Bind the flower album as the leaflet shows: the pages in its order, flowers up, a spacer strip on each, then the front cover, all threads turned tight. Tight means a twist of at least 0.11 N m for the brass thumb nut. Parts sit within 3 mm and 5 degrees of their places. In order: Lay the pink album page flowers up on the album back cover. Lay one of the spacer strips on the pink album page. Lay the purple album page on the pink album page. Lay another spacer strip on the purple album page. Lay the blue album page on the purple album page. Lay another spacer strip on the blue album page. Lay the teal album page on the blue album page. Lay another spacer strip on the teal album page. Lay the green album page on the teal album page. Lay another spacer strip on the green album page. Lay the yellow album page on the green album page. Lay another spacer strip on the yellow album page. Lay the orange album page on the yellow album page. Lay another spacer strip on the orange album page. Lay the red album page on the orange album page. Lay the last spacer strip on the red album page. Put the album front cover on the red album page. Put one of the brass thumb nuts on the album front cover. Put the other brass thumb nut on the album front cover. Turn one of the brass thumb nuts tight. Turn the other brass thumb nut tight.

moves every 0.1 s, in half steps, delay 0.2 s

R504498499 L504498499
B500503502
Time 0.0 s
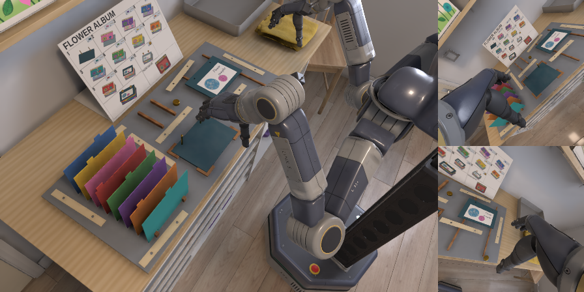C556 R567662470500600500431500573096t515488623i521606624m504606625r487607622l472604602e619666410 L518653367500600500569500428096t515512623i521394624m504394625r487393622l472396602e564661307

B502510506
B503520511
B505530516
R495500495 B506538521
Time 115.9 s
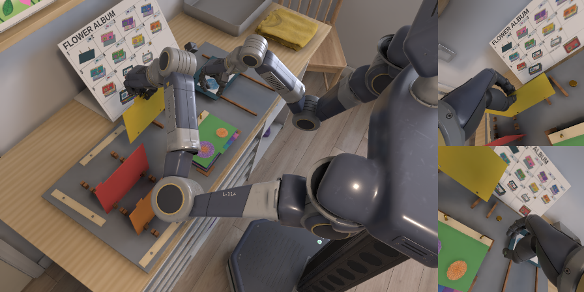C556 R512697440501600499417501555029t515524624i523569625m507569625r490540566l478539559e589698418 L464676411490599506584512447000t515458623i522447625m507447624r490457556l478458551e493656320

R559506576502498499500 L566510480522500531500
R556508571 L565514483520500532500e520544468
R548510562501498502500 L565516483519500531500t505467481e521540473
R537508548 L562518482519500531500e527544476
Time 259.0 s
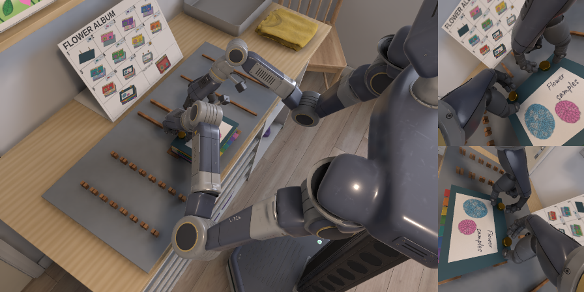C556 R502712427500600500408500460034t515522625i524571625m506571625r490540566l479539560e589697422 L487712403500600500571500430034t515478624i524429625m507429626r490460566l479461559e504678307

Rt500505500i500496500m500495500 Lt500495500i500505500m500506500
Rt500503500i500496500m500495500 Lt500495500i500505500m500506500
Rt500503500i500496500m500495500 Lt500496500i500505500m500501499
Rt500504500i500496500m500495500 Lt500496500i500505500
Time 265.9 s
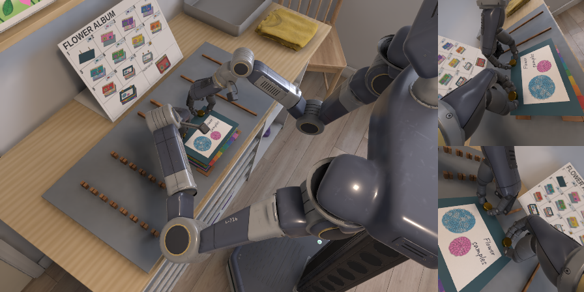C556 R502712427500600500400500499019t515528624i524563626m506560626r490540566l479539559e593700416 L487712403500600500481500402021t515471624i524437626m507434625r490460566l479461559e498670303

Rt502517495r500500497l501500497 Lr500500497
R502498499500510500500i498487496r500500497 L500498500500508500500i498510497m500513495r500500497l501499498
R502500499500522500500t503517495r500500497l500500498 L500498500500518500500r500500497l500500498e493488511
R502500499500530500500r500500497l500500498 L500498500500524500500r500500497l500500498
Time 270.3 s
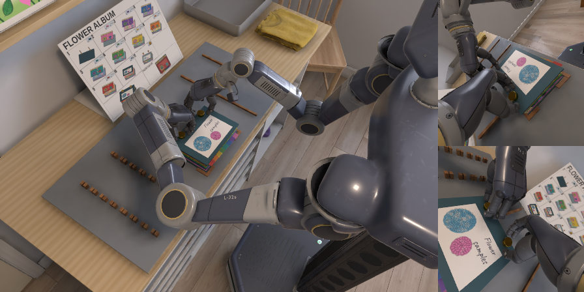C556 R502712427500600500400500499032t515523625i524571625m507570625r490541566l478539560e592701416 L487712403500600500424500435033t515477624i524429625m506430625r490459566l479461560e495663319

Rt500505500i500495500m500495500 Lt500497500i500505500m500505500
Ri500494500m500495500 Lt500497500i500505500m500502500
Rt500499500i500499500m500495500 Lt500497500i500505500m500499500
Rt500504499i499497499m500499499 Lt500497500i500505500
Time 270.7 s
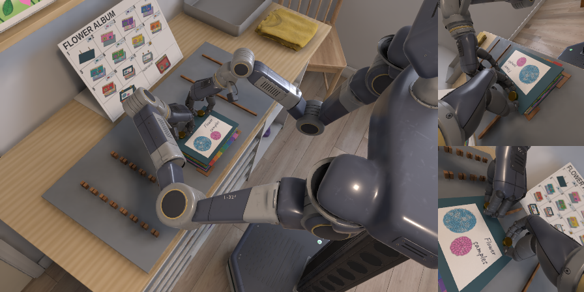C556 R502712427500600500400500499020t515529625i524565626m507564625r490541566l478539560e592701416 L487712403500600500424500435022t515473624i524436625m507435626r490459566l479461560e495663319

Rt501514496i499493498m499495498r500500498l501500498 Lt499500500i499501500m500501500
Rt502524492i498489497m499491496r500500497 Lt500491498i498505498m500507498r500500499l500500499
Rt502527490i498487496m499489495r500500497l501500497 Lt502482494i498510496m499511496r500500497l500500497
Ri498486495r500500497 Lt503477492i498513496m499512495l501500497
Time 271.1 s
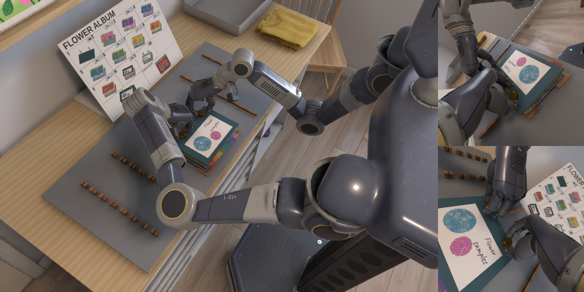C556 R502712427500600500400500499018t515530624i524563626m506562625r490541565l479539559e592701416 L487712403500600500424500435020t515471624i524437626m507434626r490459566l479461560e495663319

Ri498485495m500489495r500500497l501500498 Lt502484495i499508497m500508497r500500497l501499497
R502498499500508500500r500500497l500500498 Lt501485495m500508497r500500497l501499497
R502498499500522500500i497486495r500500497l500500498 Lr500500497
R502498499500530500500 Lr500500497l500500498
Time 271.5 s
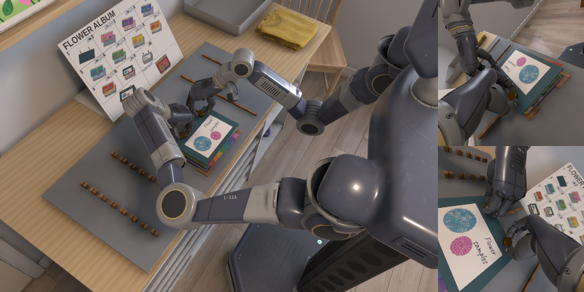C556 R502712427500600500400500500016t515531624i525563626m506561625r490540561l479540556e593701416 L487712403500600500424500435017t516469624i524439625m506436625r490460562l479461556e495663319

R502498499500532500500t504526490r500501497l500501498
R502498499500532500500 Lr500499497l500500498
R502498499500532500500
R501498497500532500500t508525490r500501499l500501498
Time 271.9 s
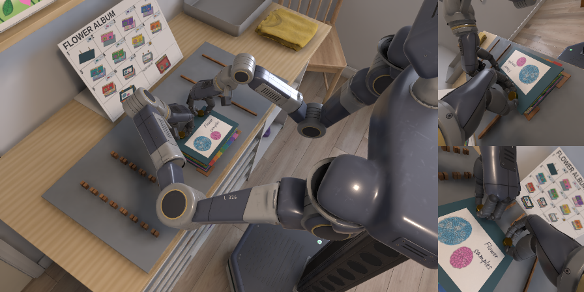C556 R502712426500600500403500523015t512531624i524562625m506562625r490541558l478540553e593701414 L487712403500600500424500435017t516469624i524438625m506436625r490460559l479460553e495663319

R501498497500532500500 Lt500486496r499499499l500499499
R501498497500530500500t511525491r500501499
R500498496500530500500
R499498494500532500500 Lt500485495r500499499l500499499
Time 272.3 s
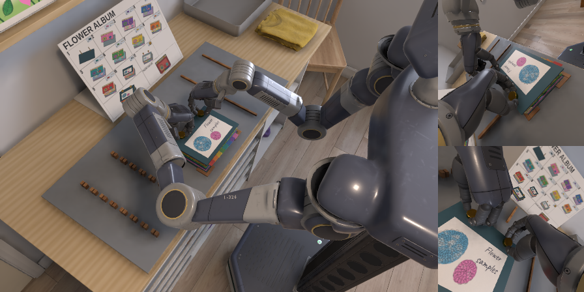C556 R502712427500600499411500546014t510532623i525562625m506561624r490542557l478541551e592702411 L487712403500600500424500435017t516469624i524438625m506436625r490458557l479460552e495663319

R497498492500532500500t513525490i497486495r500501499
R496498493500530500500
R496498493500530500500t516525490
R496498493500522500500
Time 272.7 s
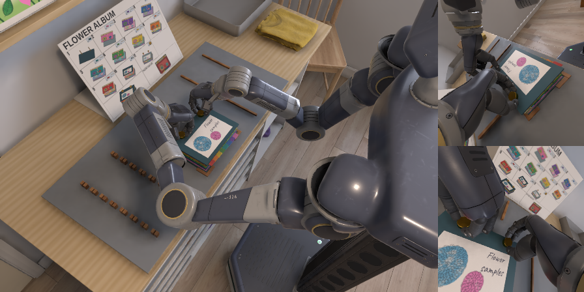C556 R502712427500600500424500566014t508532623i525562625m506561624r490543556l478541551e590701410 L487712403500600500424500435017t515469624i524439625m506436625r490457556l478458551e495663319

Rt517525491m499493497 Lt500484495
Lt500481493i498510497m500509496
Rt518526490i497485494 Lt500485495i498508498m500507497
R501500497500500500500
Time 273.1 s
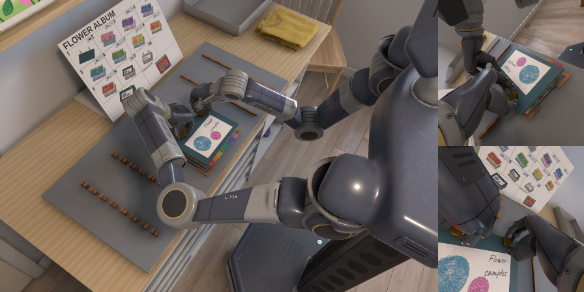C556 R502712427500600500434500575012t508533623i524562625m505558623r490543556l478541551e588700409 L487712403500600500424500435017t515469624i524439625m506436625r490457556l478458551e495663319

Rt519526490
R498498497
Ri496483494m501498500
hold
R493498493500498500500t509513496i497491497m500499499 Lt500492498i500504499m500504499
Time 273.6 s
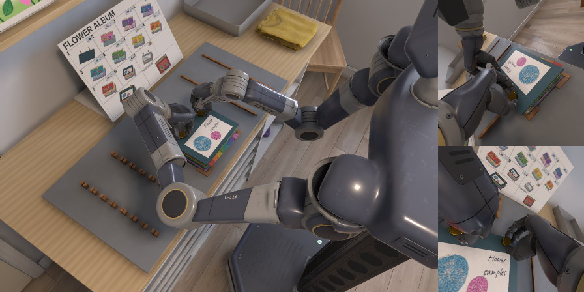C556 R503712427500600500434500575011t511533624i525563625m506556623r490543556l478541551e588700409 L487712403500600500424500435017t515470624i523439625m506436625r490457556l478458551e495663319

R491498489500494500500t499500500i500499500m499499499 L499498498500496500500t501500500i500500501m500501500
Rt499499500i501501500m499501499 Lt500501500i500498500m500499500
R497498492498500501500t500499500i501503500m500502500 L501500497500502500500t500502500i499497500m500497500
R500498493498490501500t502498500i500504500m500503500 L501500497t499503499i499497499m500496499
R500498496500470500500t503493500i500508500m500508501r500499502l500499501 Lt500506500i500492500m500494500r500501502l500501501
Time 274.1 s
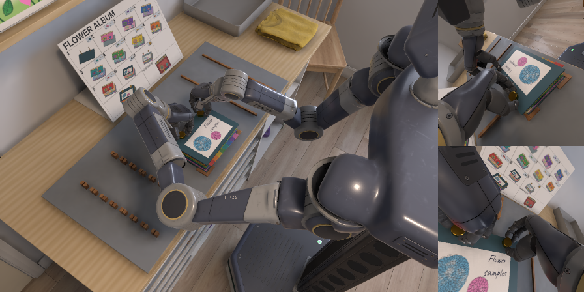C556 R502712427500600500433500574016t509529624i525564626m505558623r490543556l478541551e588700409 L487712403500600500425500434021t516471624i524437626m506435626r490457556l478458551e495663318

R501500497500452500500t505492500i499506500m501511501r500498506l501498505 Li500492499r500503503l501503503
R503500498500442500500t504495500i499503500m502510501r500498506l501498505 L502498499t500503501i500495500r500502506l501502505
R504498500500438500500m501505501r500497504l501498504 Li500499500r500501504
R503498501500436500500t501500500r500499504l500500504 Lr500500503l500500502
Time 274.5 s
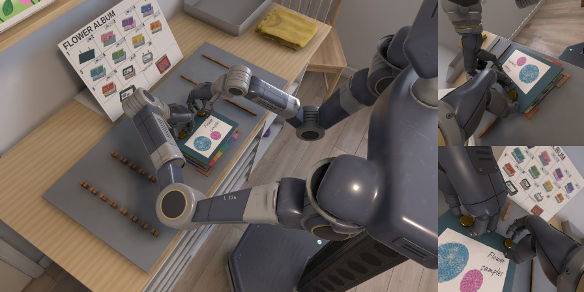C556 R502712426500600500416500554032t513522624i525571626m505569624r490541560l478540554e590701410 L486712403500600500424500435033t515477624i523428625m506429625r490460559l478461553e495663319

R503498501501440502500r500501503 Lr500500502l500500502
R503498501499448503500r500501503 Lr500500502
R502498499498464501500l500500501 Lr500500502
R502500499500484500500 Lr500500502l500500502
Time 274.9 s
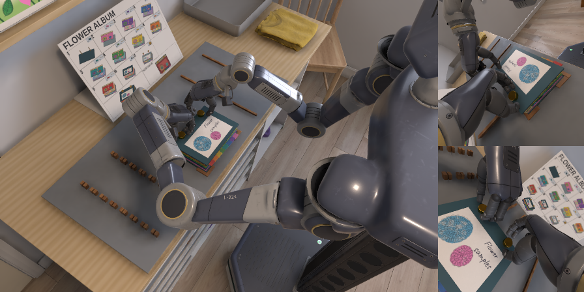C556 R502712426500600500401500511035t515522624i524571626m506572625r490540565l478539559e593701414 L486712403500600500424500435034t515477625i523428625m506428625r490460563l478461557e495663319

Lr500500502
R503498501500500500500
R503498501t500505500i500494500m500495500 Lt500495500i500505500m500505500l501500501
hold
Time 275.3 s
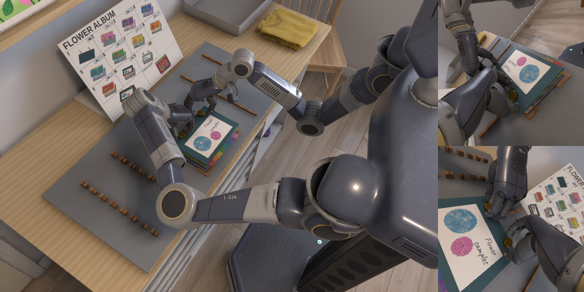C556 R502712426500600500400500499034t515522624i524571626m506572625r490540566l478539559e593701415 L487712403500600500424500435034t515477625i523428625m506428625r490460565l478461559e495663319

Ri500494500m500495500 Lt500495500i500505500m500505500
Rt500503500i500494500m500495500 Lt500495500i500505500m500505500
Rt500503500i500494500m500495500 Lt500496500i500505500m500505500
Rt500504500i499499499m500495500 Lt500496500i500505500m500501500
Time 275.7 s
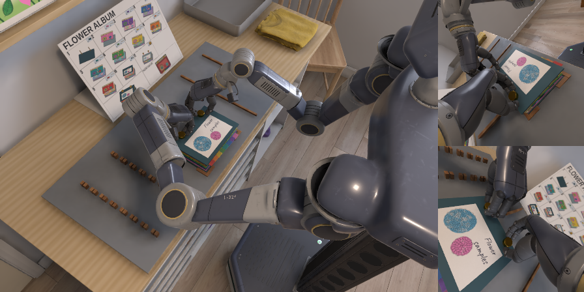C556 R502712426500600500400500499024t515526624i524565626m506566625r490540566l478539559e592701415 L487712403500600500424500435023t515472625i523434625m506434626r490460566l479461559e495663319

Rt500504500i499500499m501500500 Lt500495498i500503499m500503498
Rt500505499i499494499m500498499 Lt501485495i499507497m500509496r500499498l500500498
Rt501514495i499488497m500493496r500500498l501500498 Lt502476491i498511496m499513495r500500497
Rt502519494i498485496m499489496r500500497 Lt502478492r500500497l501500497
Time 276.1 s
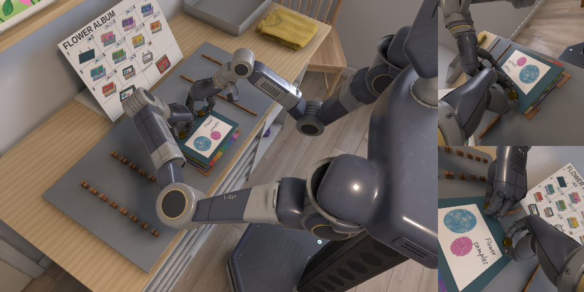C556 R502712426500600500400500499020t515529625i524564626m506564626r490540566l478539559e592701415 L487712403500600500424500435019t516469624i524436626m506435625r490460566l479461559e495663319

R502498499500506500500i498487496l501501497 Lt502478492i498512496r500500497
R502498499500520500500t502519494i497487496r500500497 Lt502478492m500513495r500500497l501499497
R502498499500530500500m500491496r500500497l500500498 Lt501477491r500500497
R502498499500532500500t503520493m500490496l500500498 Lr500500497l500500498
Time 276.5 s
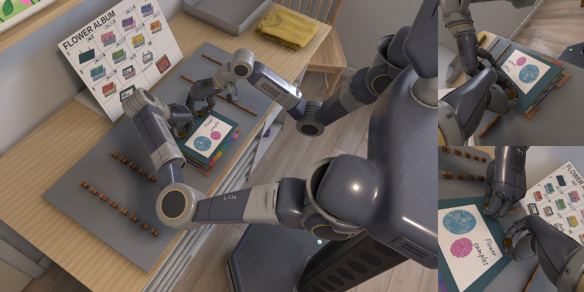C556 R502712426500600500400500503016t515530624i525561626m506562625r491540563l479540556e592701415 L487712403500600500424500435016t516468624i524437625m505436625r490460562l479461556e495663319

R503500498500530500500t504519494i497488496m500491496r499500497l500500498 Li498512496m500513494r500499497l500500498
R503498498500530500500 Lt502476491i498513496l500500498
R502498499500532500500t506520494m500490496r500501497l500501498 Lm500514494r500499498l500499498
R502500499500532500500t508523492i497487495m499488495l500501498 Lt502475490
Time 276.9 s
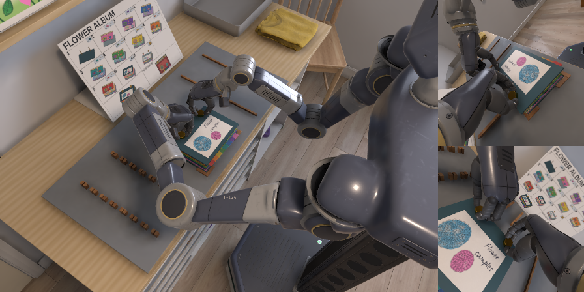C556 R502712426500600500404500527016t512530624i524561626m506562625r490540559l479540554e593701413 L487712403500600500424500435016t516467624i524437625m505436625r490459558l479460553e495663319

R501500497500532500500t510525491i497486495m499487494l500501498
R501498497500532500500t511527490i497485495r500501499 Li498513495r499499499l500499499
R501498497500532500500t513527490m500486494l500501499
R501498497500532500500r499501499
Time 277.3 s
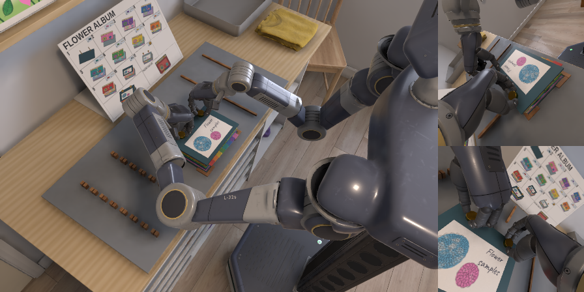C556 R501712426499600500413500549015t509530623i524560626m506562625r490541557l478541552e592701411 L487712403500600500424500435016t516468624i524438625m505436625r490459557l479459551e495663319

R500498496502532499500
R501500497501532497500
R501500497500524500500
R503500501500512500500t502524491i498490496m499483492r500501500
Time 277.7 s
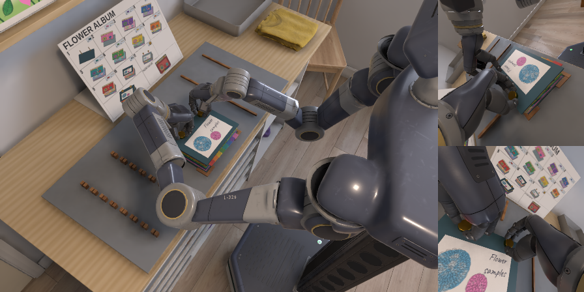C556 R501712425499600500427499569014t515531624i524557625m506563626r490542556l478542551e589701409 L487712403500600500424500435016t516468624i524438625m505436625r490458556l478459551e495663319

Rt494514494i498489495m499484493
hold
Ri498488495
R504498500500500500500t494513494m500484493
hold
Rt494514494i497487495
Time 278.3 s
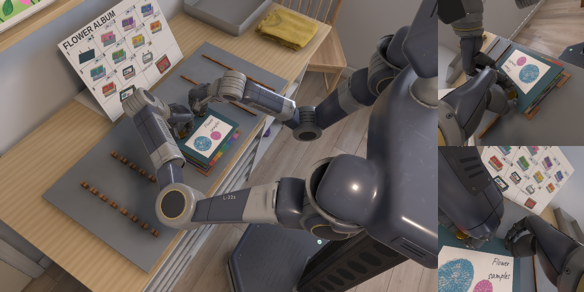C556 R500712426499600500433499575000t524545620i523554624m506560626r490543556l478542551e587700409 L487712403500600500424500435015t516467624i524437625m505436625r490458556l478459551e495663319

Rm499484493
R506500499t496513494i498489495m499485493 Lt500485495i498508497m500509496r500499500
R509502499499496498500t493502499i500498498m499494496r500499502l500499501 L502496499500498500500t500497500i500501500m500502500r500499500
R511504498501494497500t491486503i501511501m500506499r500499504l501498505 L502496499500494500500t500501500i500499500m500499500r500501500
R511502498501492497500t490477504i500516501m500511499r500498506 L502498499500492500500t500502500i500498500m500498500r500501500
R510502501499492498500t489473505i500515501m500511500r500499504 L503500498500494500500t500503499i500497499m500497499
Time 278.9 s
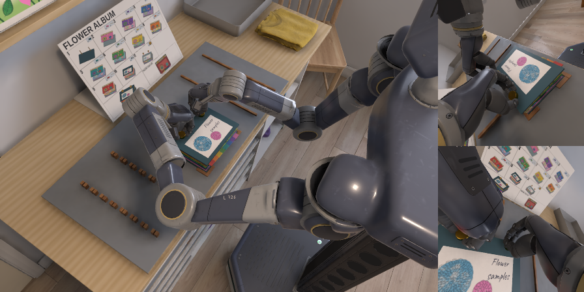C556 R500712426499600500432499574000t525545620i524555625m506561626r490542557l478541552e587700409 L487712403500600500425500434018t516469624i525436625m505435626r490457556l478459551e495663319

R508504502499498498500t489475503i500508500m500507500l500500502 L504498500500500500500t500507500i500495500m500495500r500500501l500501501
R505500504500504500500t496491501m500502501r500500502 L503498501500504500500t500507500i499494500m500494499r500502503l501503503
R511500510500506500500t500501500m500499500l500500502 L503500501500508500500i499496501m501497500r500501506l500502505
R516500511500498500500t502505500m500499500r500500502 L503500501500508500500t499503500r500501504
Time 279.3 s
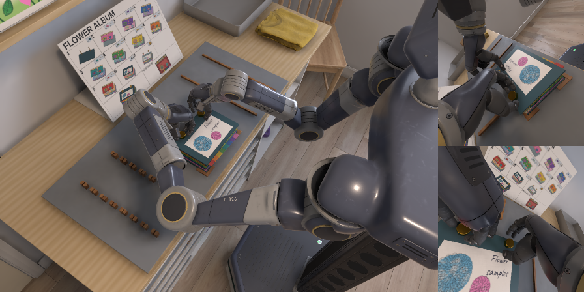C556 R501712426500600500431500572038t513518624i524571626m506572625r490541562l478540556e588700409 L487712403500600500426500432028t516474624i525431625m505430626r490459557l478459551e495663318

R511498507500478500500r500500502l500500502 Ll500500502
R506498501500454500500r500500502 Lr500500502l501499503
R503498501500434500500
R503498501501428502500l501499501 Lr500500502l501500502
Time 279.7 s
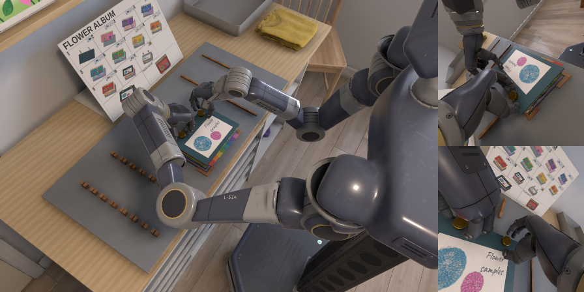C556 R503712427500600500424500565034t514522624i524571625m506572625r490541565l478540559e590701409 L487712403500600500424500435034t515477624i524428626m506428626r490460562l478461556e495663319

R502498499501438502500 Lr500500502l500500502
R502498499500456500500 Lr500500502
R501498502500478500500 Lr500500502l500500501
hold
